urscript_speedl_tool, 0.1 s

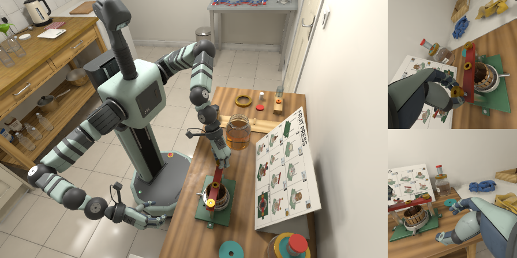R -202 747 304, 64 56 52, 63 1 -78, 56, tips 12 5 105, 19 73 106, 5 74 105, -8 34 55. L 28 730 478, -1 100 0, -49 -1 87, 22, tips 13 -21 104, 20 -54 105, 5 -55 105, -8 -36 47. Base. Camera 894, -7 74 67, 99 10 0

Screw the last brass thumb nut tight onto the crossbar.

speedl(in_tool([0.000, 0.000, 0.000, 0.00, 0.00, 0.00]), a=5) # right
rq_move(78) # right
set_thumb([0.000, 0.000, 0.000]) # right
set_index([0.000, 0.000, 0.000]) # right
set_middle([0.000, 0.000, 0.000]) # right
set_ring([0.000, 0.000, 0.000]) # right
speedl(in_tool([-0.004, -0.004, 0.024, 0.00, 0.00, 0.00]), a=5) # left
rq_move(234) # left
set_thumb([0.000, 0.000, 0.000]) # left
set_index([0.000, 0.000, 0.000]) # left
set_middle([0.000, 0.000, 0.000]) # left
set_ring([0.000, 0.000, 0.000]) # left
set_base([0.000, 0.000, 0.00])
